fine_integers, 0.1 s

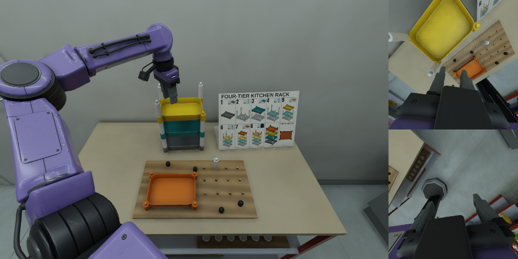R 372 -454 474, 0 0 -100, 0 -100 0, 94. L 510 472 363, 7 -1 -100, -21 -98 0, 38. Base. Head 38 44. Camera 115 49 734, 57 44 -69, 61 -79 0
37209,-45439,47435,-31411,-5,-1,9400,51003,47170,36292,31158,-3322,1165,3767,0,0,0,6564,7612

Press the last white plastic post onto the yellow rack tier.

37253,-45360,47453,-31411,-10,2,9400,52353,41738,32465,31006,-3305,2410,3767,-13,-8,1,6536,7611
